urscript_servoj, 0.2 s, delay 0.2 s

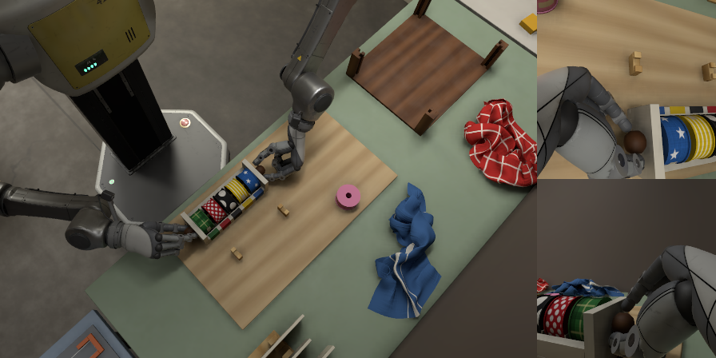R joints -10 36 -32 120 -7 -2 69, 487 -129 58, 39 77 -51, 79 0 61, 16, tips 15 28 134, 16 74 136, 7 47 78, -10 44 69. L joints 82 65 -124 122 40 -5 137, 494 117 54, -41 -77 -49, -77 0 64, 17, tips 15 -28 134, 17 -74 136, 7 -47 80, -11 -44 71. Torso joints 760. Base. Camera 798 -164 1093, -25 24 -94, 69 72 0
servoj([-0.1759, 0.6370, -0.5672, 2.0969, -0.1283, -0.0433, 1.1966]) # right
rq_move(216) # right
set_thumb([0.015, 0.028, 0.134]) # right
set_index([0.016, 0.074, 0.136]) # right
set_middle([0.007, 0.047, 0.078]) # right
set_ring([-0.010, 0.044, 0.069]) # right
servoj([1.4393, 1.1423, -2.1602, 2.1344, 0.7043, -0.0944, 2.3915]) # left
rq_move(214) # left
set_thumb([0.015, -0.028, 0.134]) # left
set_index([0.017, -0.074, 0.136]) # left
set_middle([0.007, -0.047, 0.080]) # left
set_ring([-0.011, -0.044, 0.071]) # left
set_torso([0.760])
set_base([0.000, 0.000, 0.0000])

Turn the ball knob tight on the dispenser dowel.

servoj([-0.1499, 0.6835, -0.5910, 2.1388, -0.0839, -0.1508, 1.2574]) # right
rq_move(233) # right
set_thumb([0.015, 0.030, 0.134]) # right
set_index([0.016, 0.067, 0.135]) # right
set_middle([0.007, 0.047, 0.080]) # right
set_ring([-0.010, 0.044, 0.071]) # right
servoj([1.2835, 1.1899, -1.9863, 2.1639, 0.5707, -0.2019, 2.3911]) # left
rq_move(255) # left
set_thumb([0.016, -0.033, 0.134]) # left
set_index([0.017, -0.066, 0.136]) # left
set_base([0.000, 0.000, -0.0001])
